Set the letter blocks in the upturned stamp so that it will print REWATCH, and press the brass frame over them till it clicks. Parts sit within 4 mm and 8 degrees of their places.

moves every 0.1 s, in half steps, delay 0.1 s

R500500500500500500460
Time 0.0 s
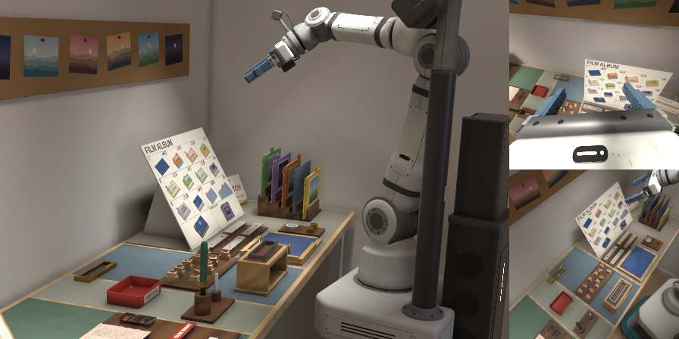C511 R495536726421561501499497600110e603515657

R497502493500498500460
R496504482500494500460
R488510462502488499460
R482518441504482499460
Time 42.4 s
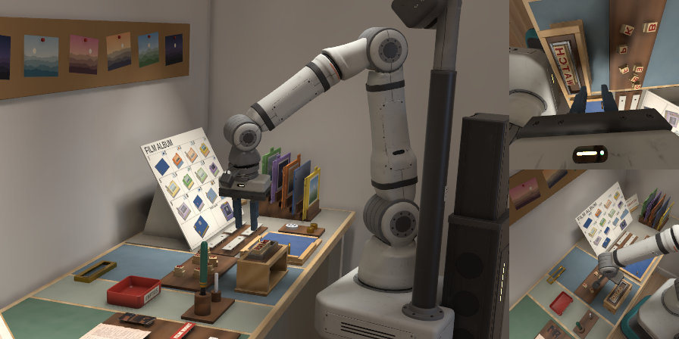C511 R495619663504600509405501532026e571513673

R412520533446504520500
R418528531448504521500
R421536529454506519500
R435544526461504517500
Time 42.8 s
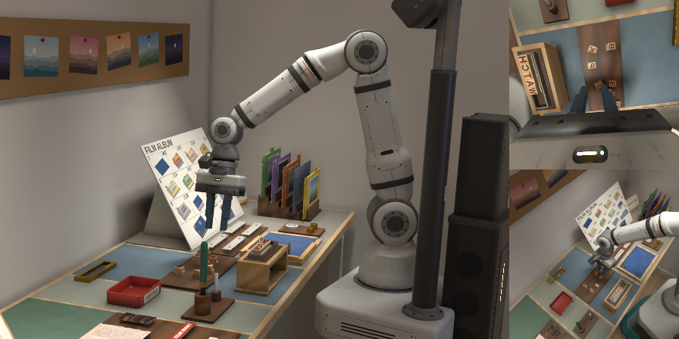C511 R477624670490596473406500535026e560516679

R449550519469504514500
R470544511482502509500
R487532505493500503500
R498516501
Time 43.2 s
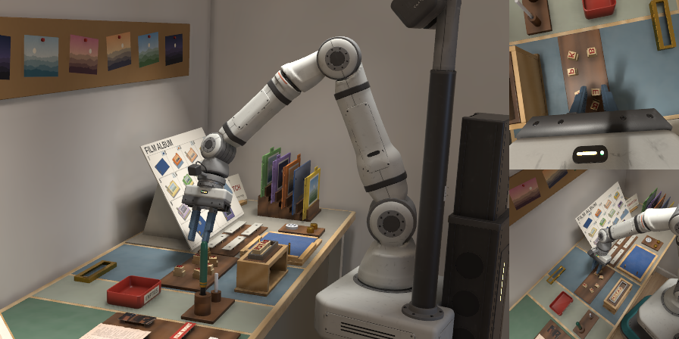C511 R470633673484590459407500537026e550519683

hold
hold
hold
R499510498
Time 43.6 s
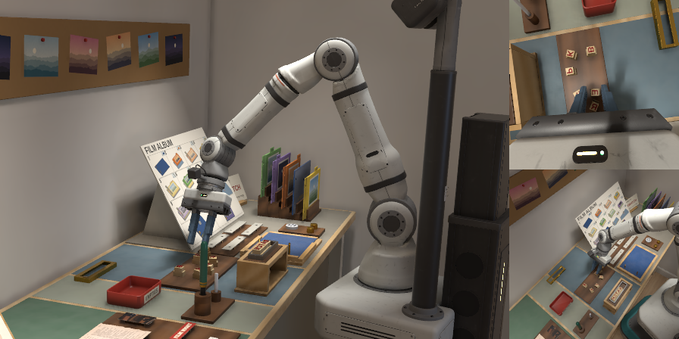C511 R470634673484590459407500537026e548520684

R499524498501502502500
R500532500
R500530500
R500522500
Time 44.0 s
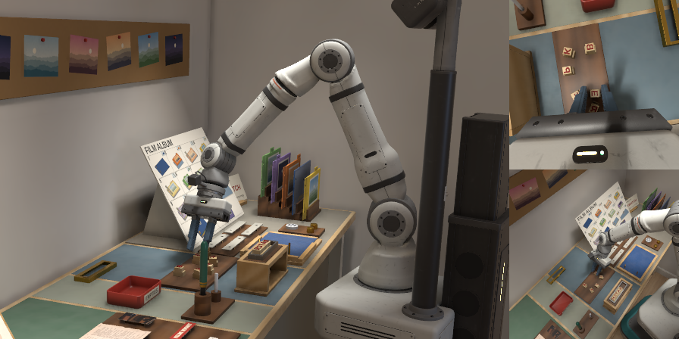C511 R470639673483590459407499537026e546521684

R500514500
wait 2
R500500500
R500500500500500500481
hold
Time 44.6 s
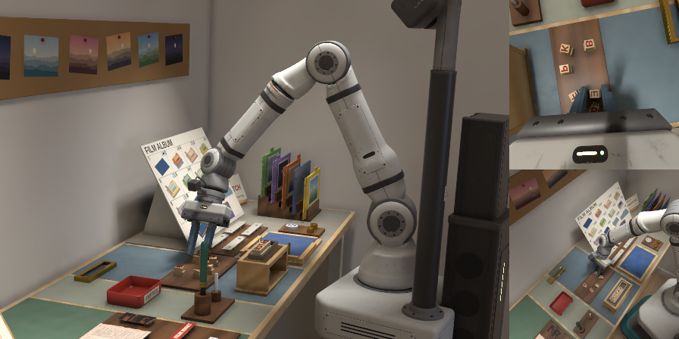C511 R470641673483590459407499537026e544522684

hold
hold
hold
hold
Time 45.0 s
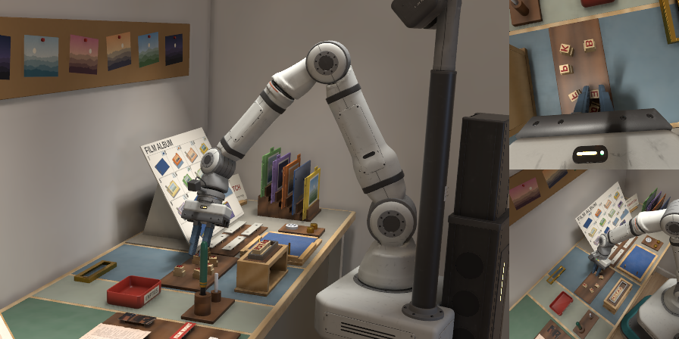C511 R470641673483590459407499537017e544522684

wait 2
R502484499
R504464499502496499500
R516442496509478496500
R528432494519456495500
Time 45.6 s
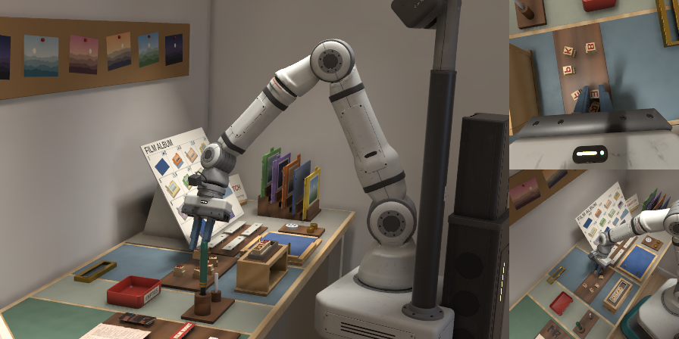C511 R471637673484590460406499535017e546521684

R534438494526436497500
R538450494531426497500
R537460495530424501500
R535462496529424504500
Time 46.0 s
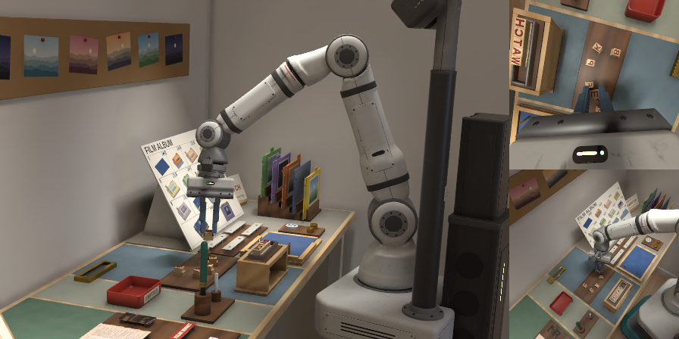C511 R478624671502597478401498483017e556517678

R535466496524422508500
R532470494521420509500
R533472492517420511500
R533472490512420510500
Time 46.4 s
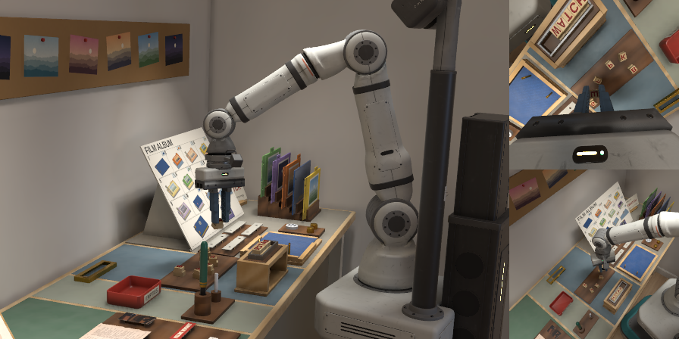C511 R485617670503600495426499432017e565514675

R532474488507418508500
R534476487504418505500
R536480487500418500500
R537480486499418496500
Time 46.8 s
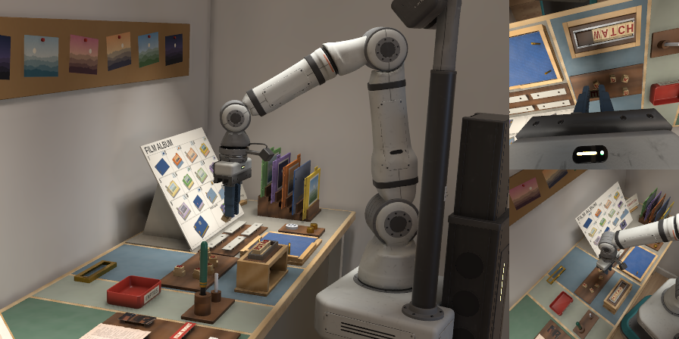C511 R493612668500600500476500403017e576513675

R540482487500418489500
R544484486503418486500
R544488488504420482500
R546494487508420480500
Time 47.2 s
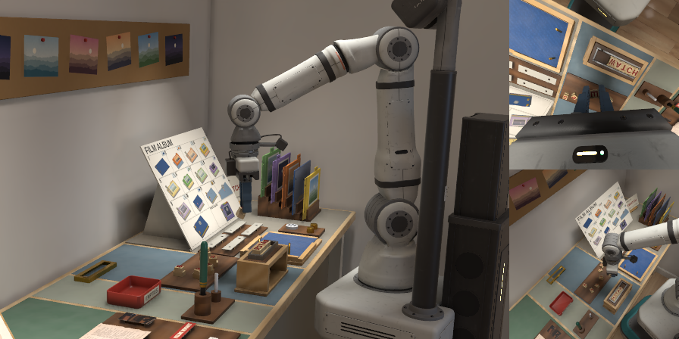C511 R501609665508600503534500406017e580512675

R547500489513420478500
R545508490517422477500
R540524493522426479500
R533536496523430483500
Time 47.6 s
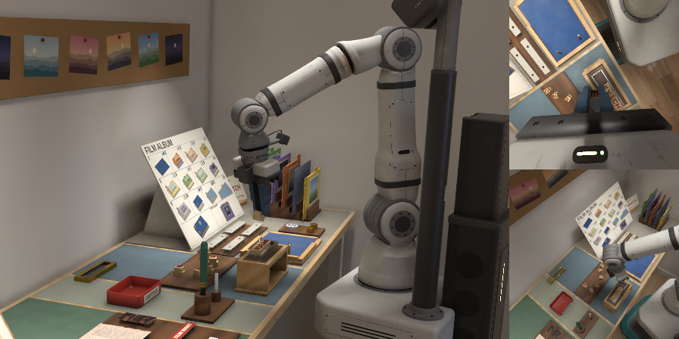C511 R510611663517596523579501438017e580513674

R521542499523438487500
R511540500520452490500
R505534502512472493500
R503526501506488498500
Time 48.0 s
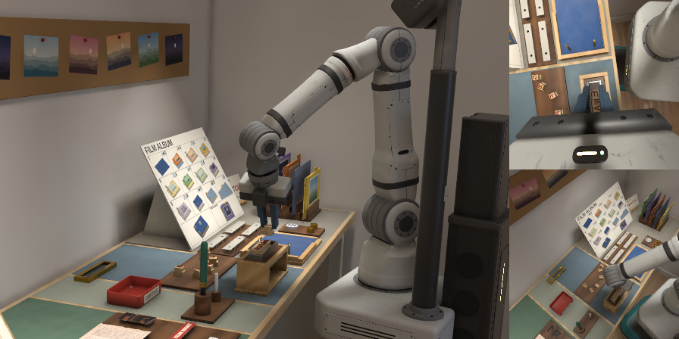C511 R514619663513590541595500469017e575513671

R500514500500496500500
R500504500
hold
hold
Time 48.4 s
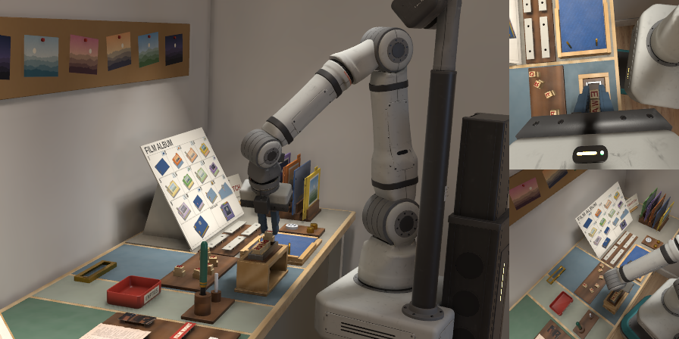C511 R514621663512590541596500471017e575513670

hold
R500502500502500499500
R499504498
R497506497
R497506497
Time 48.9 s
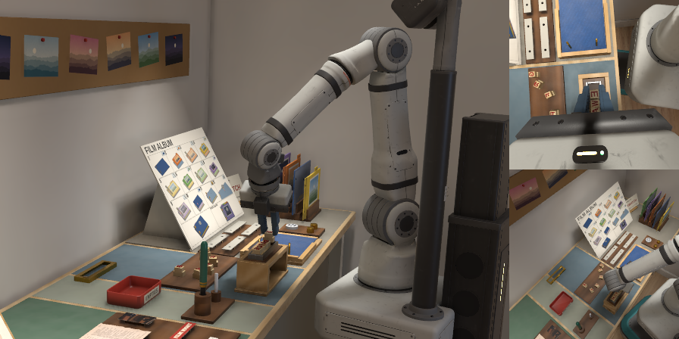C511 R513622663512590542596500471017e573513670

R499508498
R502508499
R502508499
R500508500
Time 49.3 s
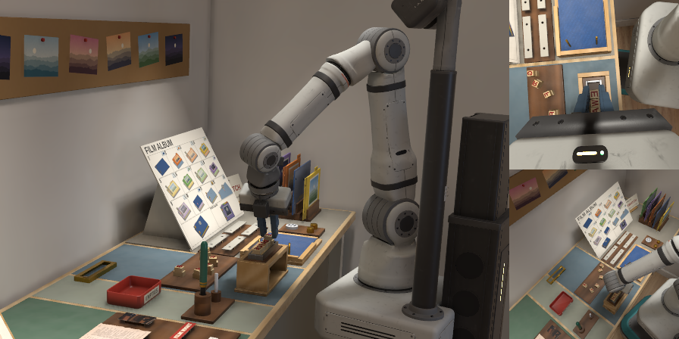C511 R513623662512590542596500471017e572513669

R499510498
R499510498
R499508496
R498506494
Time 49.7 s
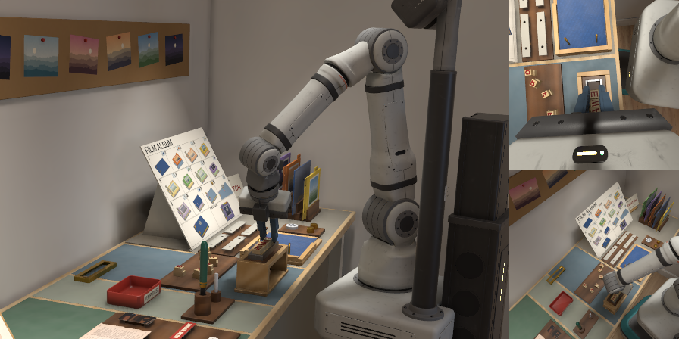C511 R513625662512590542596500471017e571514669

hold
R499502496500500500510
R499502498
hold
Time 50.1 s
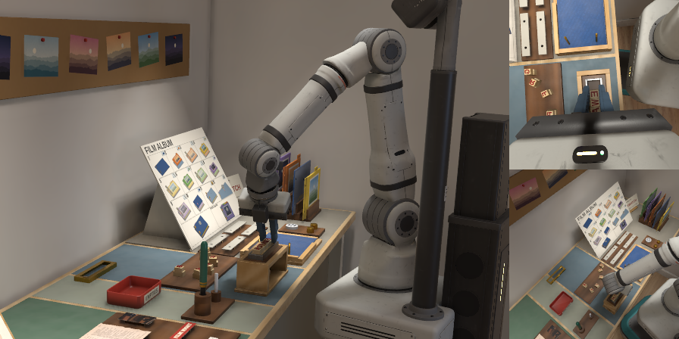C511 R513625662513589543596500471017e570514668

hold
hold
hold
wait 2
R498486501498506501500
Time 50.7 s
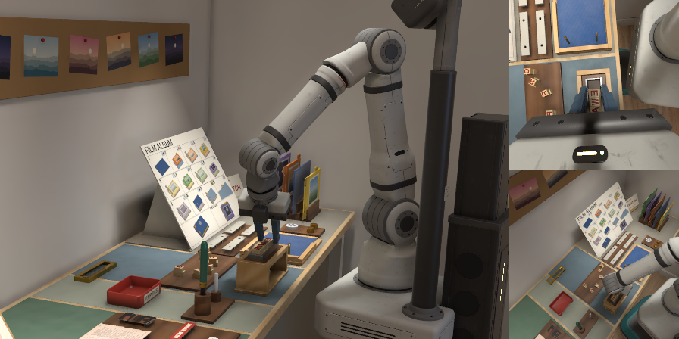C511 R513626662512590542596500471027e570514668

R493472503494516502500
R478466510488536507500
R464470518481558511500
R456480521476570515500
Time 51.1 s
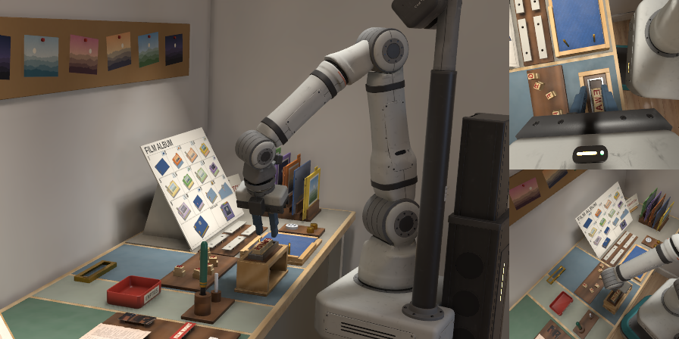C511 R511621662515592537591501460027e572514670

R454490519477574519500
R455498517481574522500
R455502517484574525500
R456504519486574526500
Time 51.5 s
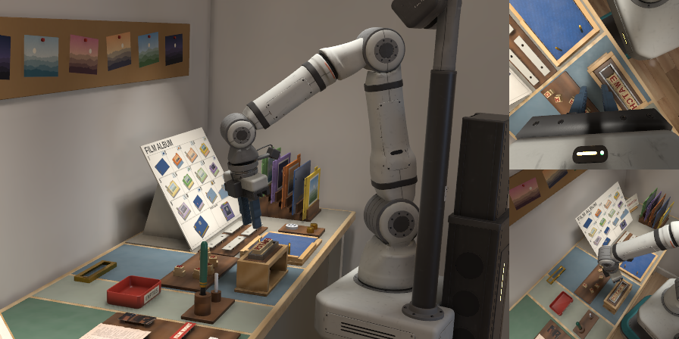C511 R502619666516598513559501419027e571514673

R456506519492574529500
R455510521496574529500
R457510522499574530500
R457512522500572530500
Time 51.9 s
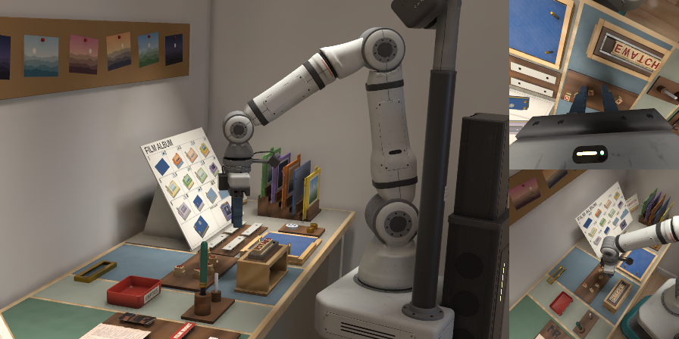C511 R491620671497600501503501400027e573513675

R460512524504570528500
R463514522509564524500
R467514521510558522500
R469516520511552519500
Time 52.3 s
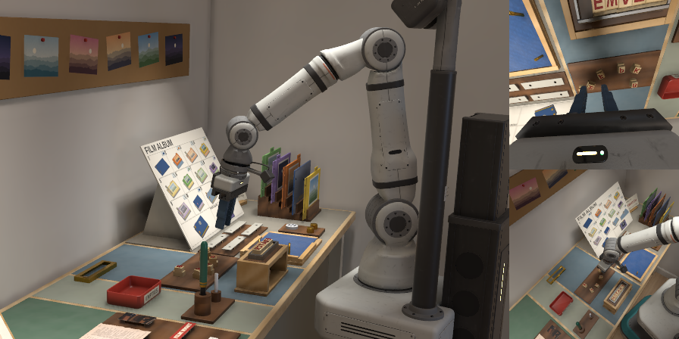C511 R483623675480598511456501410027e571513675

R472516521511550517500
R474520522512550515500
R474524522512548515500
R477528519513544512500
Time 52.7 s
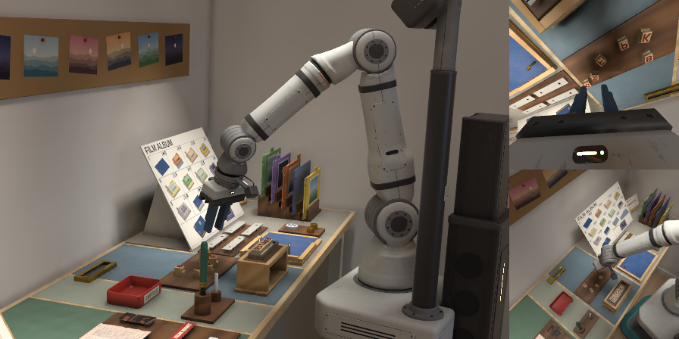C511 R478626679476594524430501428027e566514673

R482530515512538508500
R489528511508524505500
R494524507503512503500
hold
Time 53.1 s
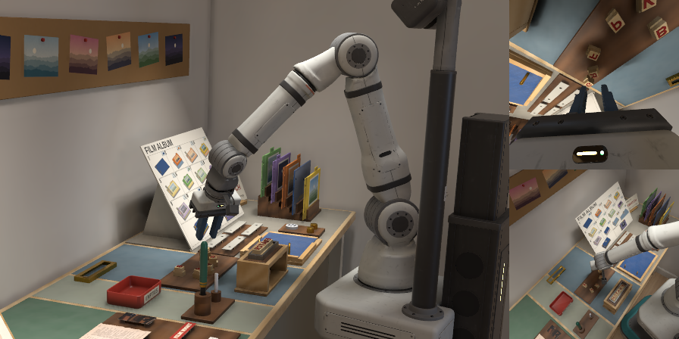C511 R474633683478590538414500449027e554518671

R500504500
hold
hold
R500512500
R502524499
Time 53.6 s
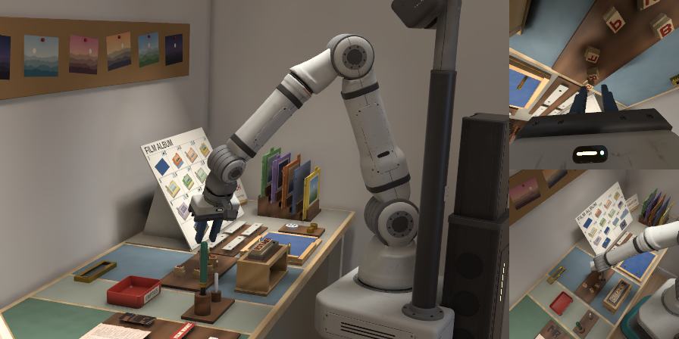C511 R474634683478590538413500450027e553518671

R502532499
R500530500
R500524500
R500514500
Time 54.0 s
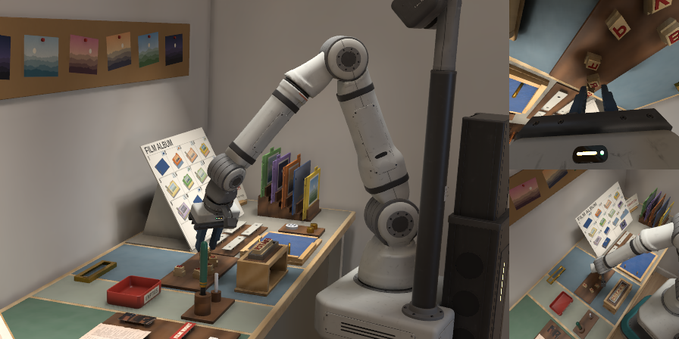C511 R474639683478590538413500450027e550519670

R503506501
hold
R500500500
R500498500500500500481
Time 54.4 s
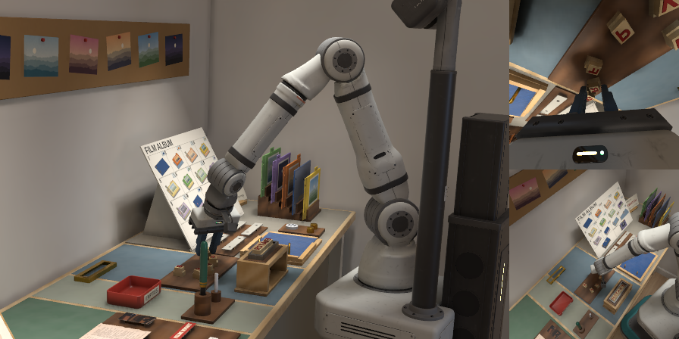C511 R474642683478590538413500450027e549520670

R500500500
hold
hold
hold
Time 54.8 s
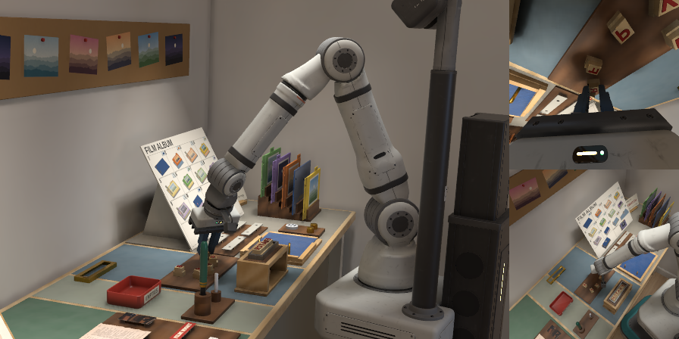C511 R474641683478590538413500450017e549520670

hold
R500482500
R505460496500504500500
R527430488501518502500
R554414478500534500500
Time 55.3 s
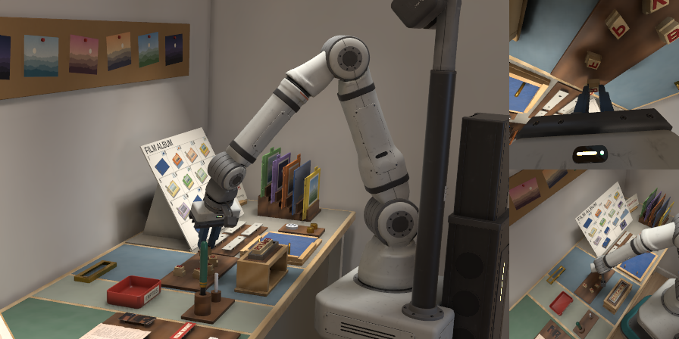C511 R475636682479590538412500452016e551519670

R585416466500554500500
R606432458500570500500
R618452451500578500500
R620468451499574498500
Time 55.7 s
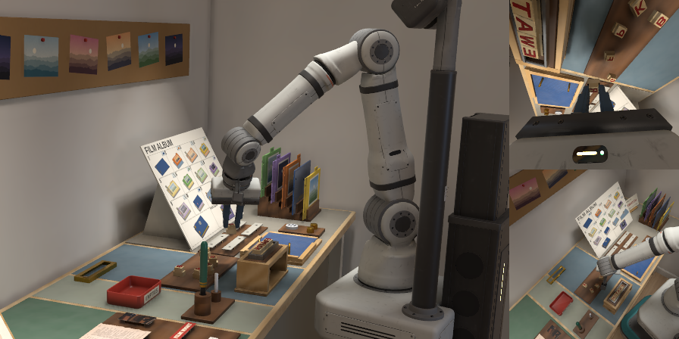C511 R493620675494590544401499490016e567514671

R605490456499558498500
R581506465499540498500
R549518477499524498500
R526520488
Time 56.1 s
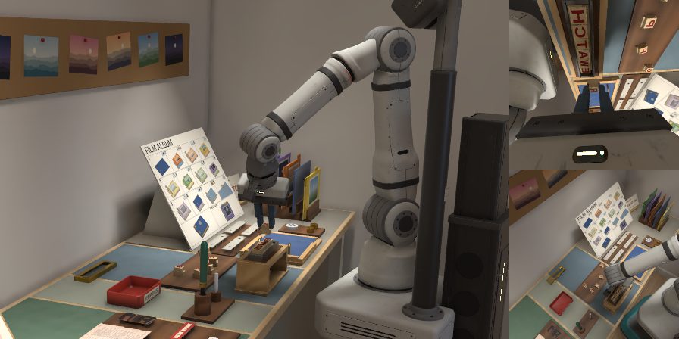C511 R513619667511590542404499528016e576513671

R509516496
hold
R500500500
hold
hold
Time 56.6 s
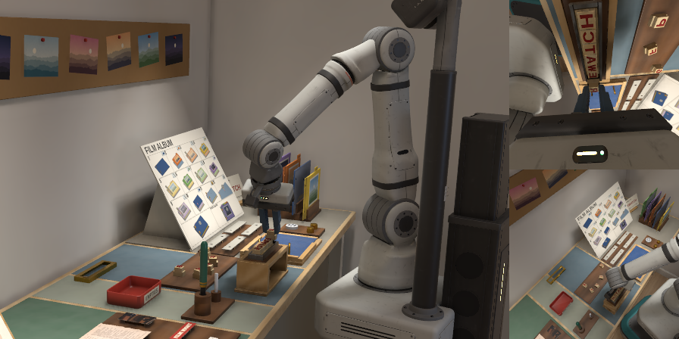C511 R515621666512590542404499529016e576513671

R499502498
R497504497
R496504495
R498504494
R499508496
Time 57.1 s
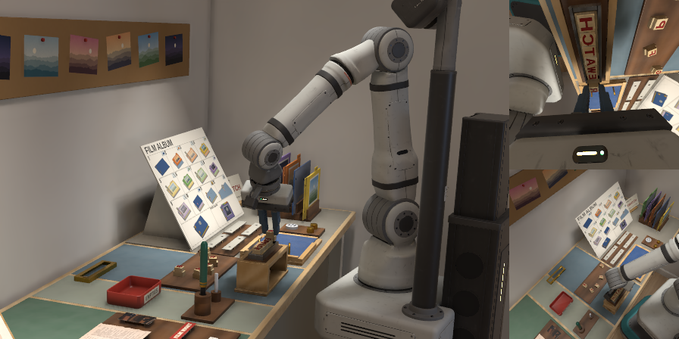C511 R514622665512590542404499529016e574513670

R499510498
R500512500
R500512500
R500512500
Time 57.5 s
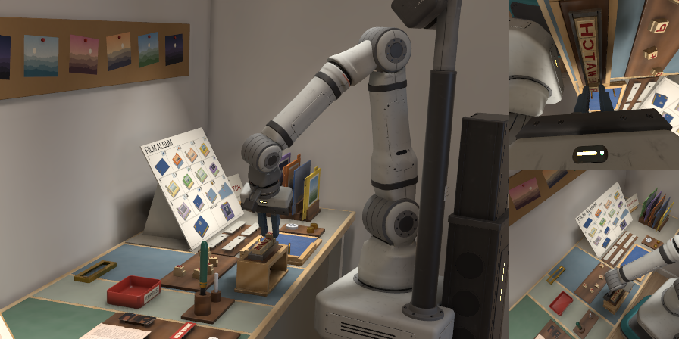C511 R514624665512590542404499529016e573513670

R499510498
hold
R500502500499500498510
R500502500500500500507
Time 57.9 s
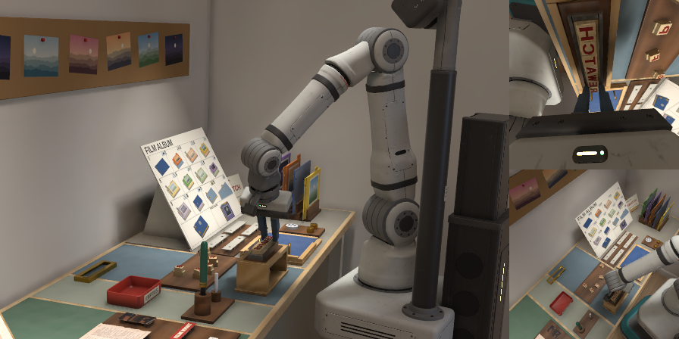C511 R514625665512590542404500529016e572514669

hold
hold
hold
hold
R493484498498500501506
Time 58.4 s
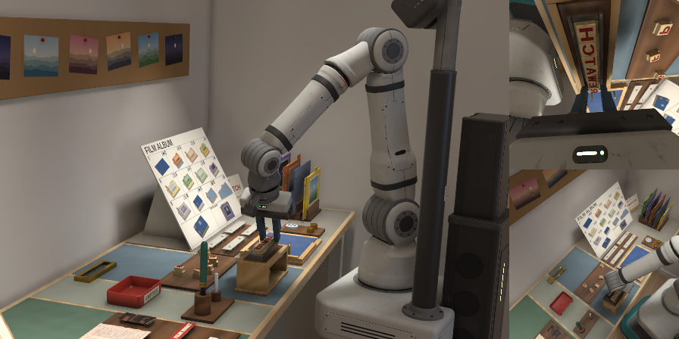C511 R514626665512590542404500529023e572514669

R480470499496500500529
R447462496490500502500
R410466493484500504500
R383476488478500508500
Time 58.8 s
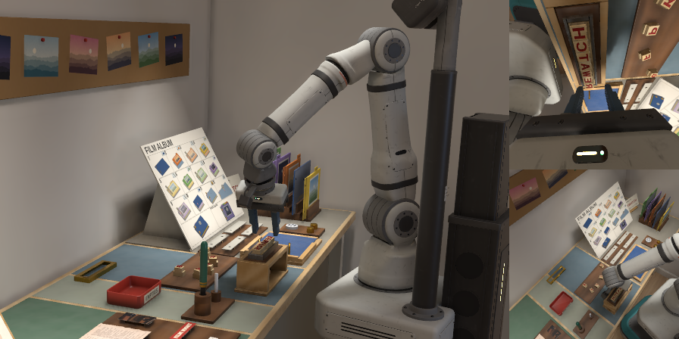C511 R507620664511592538404500529048e570514670

R374488487474500510500
R372498488469500509500
R371506486467500510500
R369512487466500513500
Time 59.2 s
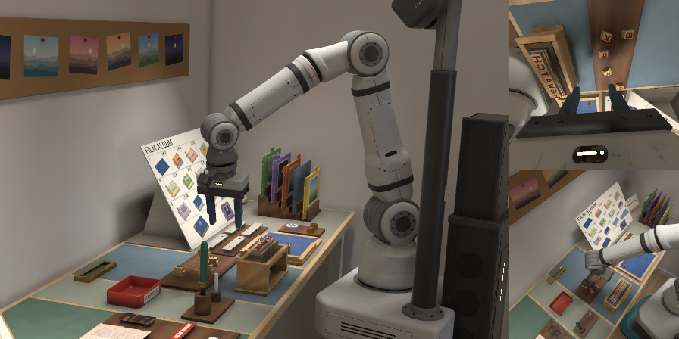C511 R484618662507597522404501529052e559516669

R371514486466500513500
R371518486464500513500
R370520484464500511500
R371524486466500511500
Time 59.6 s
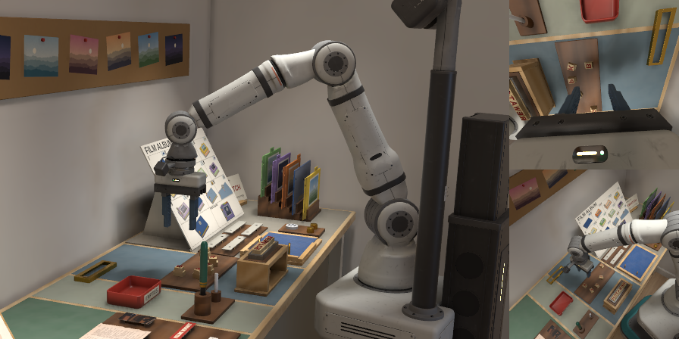C511 R454621658499600495404500529052e537525671

R373528486468500512500
R375534487470500511500
R380538487472500511500
R394546491478500508500
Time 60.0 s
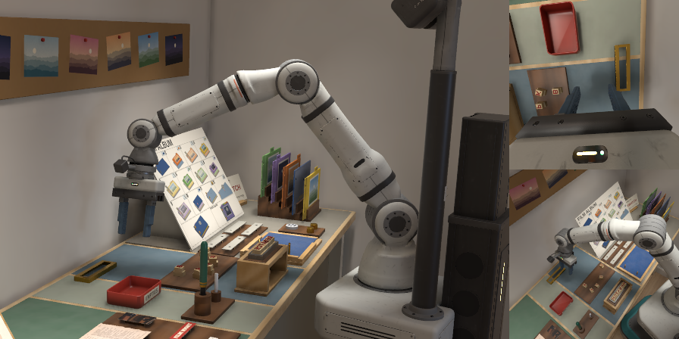C511 R429626656492596473404500529052e518540675

R416550491483500506500
R449542494489500504500
R475532496
R493516498
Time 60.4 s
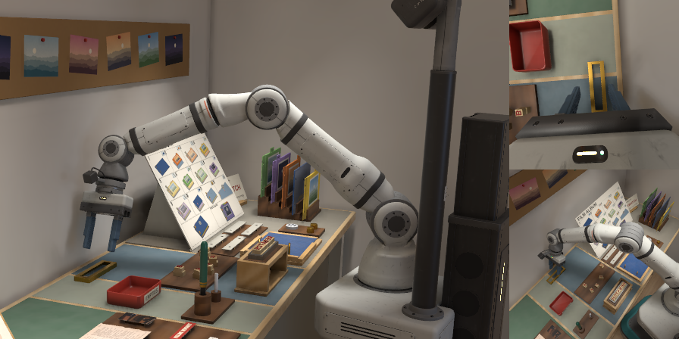C511 R414635654490592463404501529052e508550676

hold
hold
hold
R499514498
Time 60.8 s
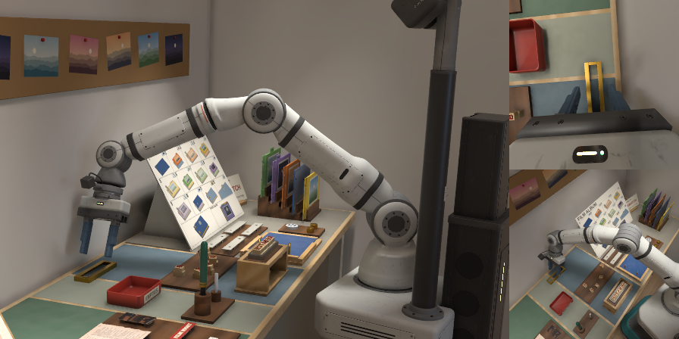C511 R413637654489592463404500529052e507551676

R499530498
R499542498
R502538499
R502528499
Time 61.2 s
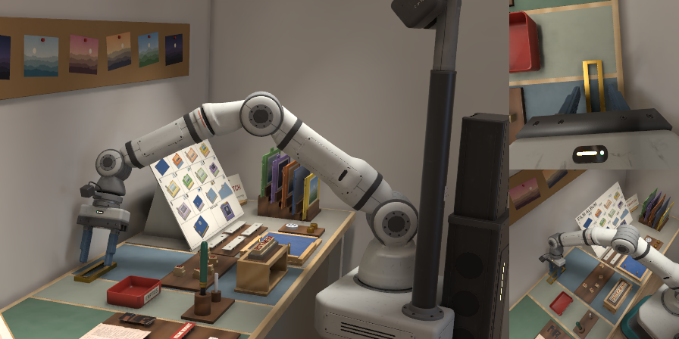C511 R413644654489592463404500529052e505554676

R500518500
hold
hold
hold
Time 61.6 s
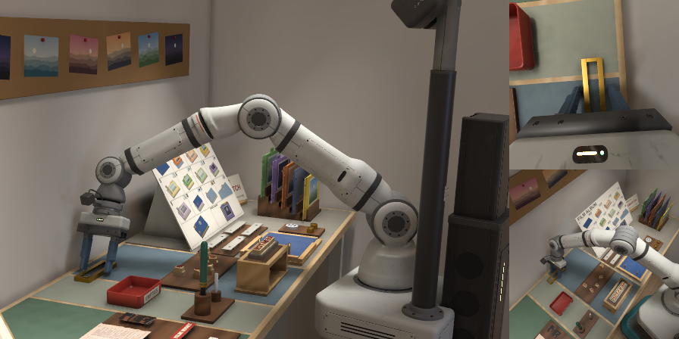C511 R413646654489592463404500529052e504555676

R500500500498500501460
R500500500498500501460
R501500502500500500460
hold
R502500499500500500465
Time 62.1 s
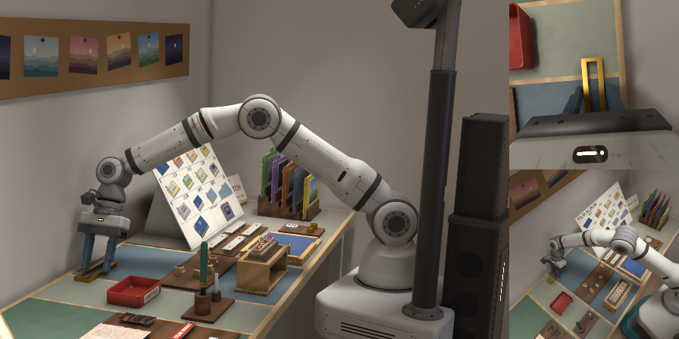C511 R413646654489592462404500529039e504555676

hold
hold
hold
R502482499
R510462498
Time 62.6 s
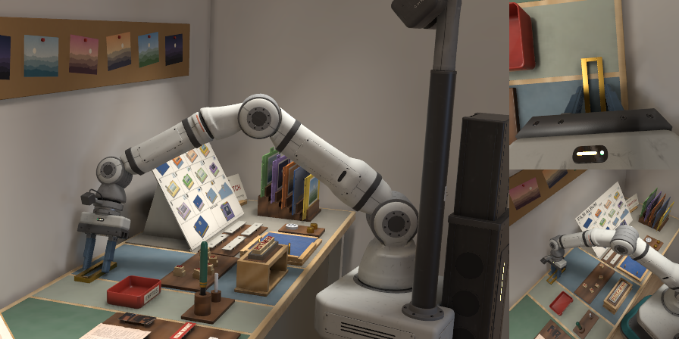C511 R413646654489592462404500529039e504555676

R540438498
R574426498
R599426497
R614438498
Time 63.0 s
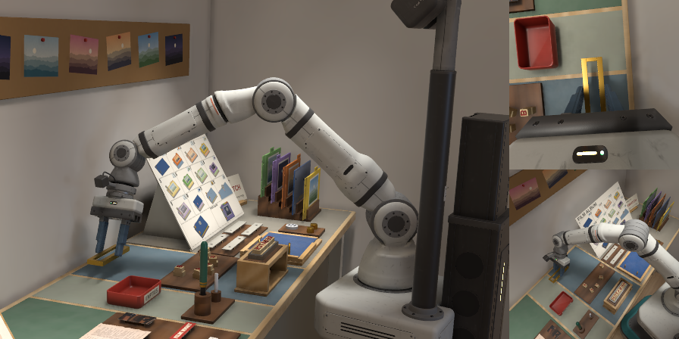C511 R423634654488592462404500529039e513545676

R623450497
R626456495
R630462494
R631468496
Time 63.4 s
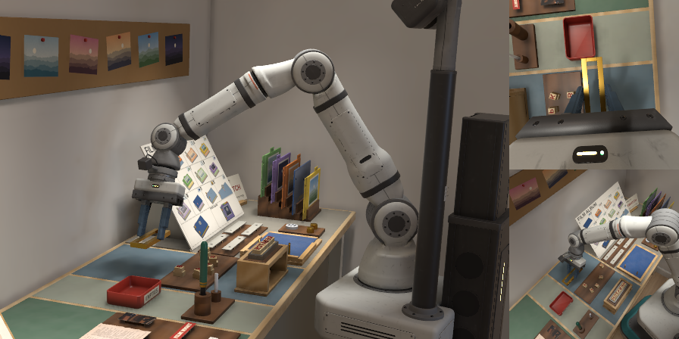C511 R448624653488592462404499529039e534527676

R632472498
R631478496
R633482495
R633486495
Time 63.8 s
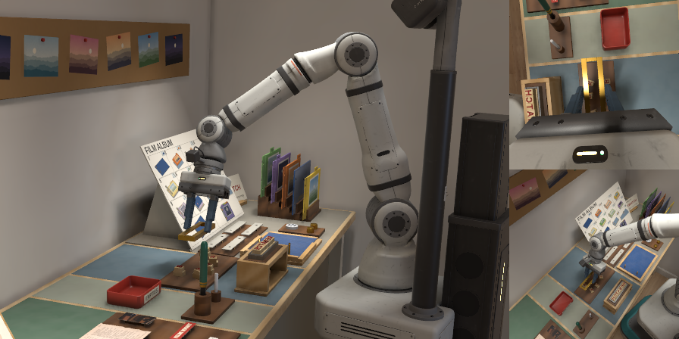C511 R478619652488592462404499529039e564515676

R631494496
R625502496
R605512495
R582518497
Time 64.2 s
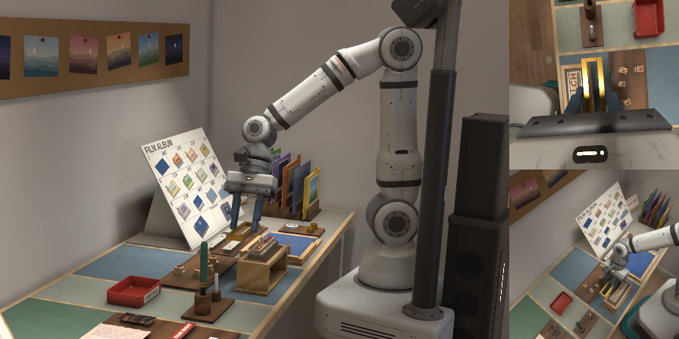C511 R501618652488592462404499529039e582512676

R549522499
R523520500
R506512500
hold
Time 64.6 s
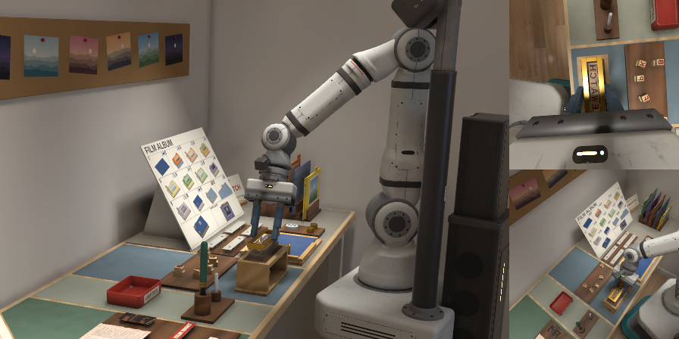C511 R510623651489592462404500529039e591512676

R500500500
R500500500
hold
R500502500
R500506500501502502500
R498508501
